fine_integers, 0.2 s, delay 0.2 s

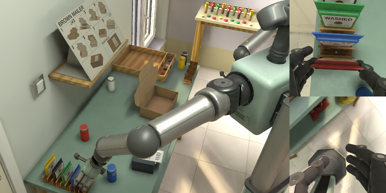R 371 -200 975, 26 1 -97, 0 -100 -1, 31, tips 0 -25 145, 23 24 147, 0 24 147, -23 23 147. L 374 663 883, 35 24 -90, 57 -82 0, 71, tips 0 43 146, 23 -54 147, 0 -46 148, -23 -55 147. Base. Camera -415 946 2023, 62 -47 -63, -57 -82 4
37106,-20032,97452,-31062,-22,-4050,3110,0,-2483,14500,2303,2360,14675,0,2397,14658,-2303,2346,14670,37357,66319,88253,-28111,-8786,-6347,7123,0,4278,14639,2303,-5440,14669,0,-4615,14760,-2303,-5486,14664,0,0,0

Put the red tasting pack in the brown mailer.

37103,-20043,97452,-31062,-21,-4061,3116,0,-2527,14447,2303,2335,14669,0,2369,14651,-2303,2363,14700,37367,66239,89518,-28110,-8785,-6344,5559,0,3518,14646,2303,-5475,14665,0,-4192,14760,-2303,-5481,14657,-1,-2,2
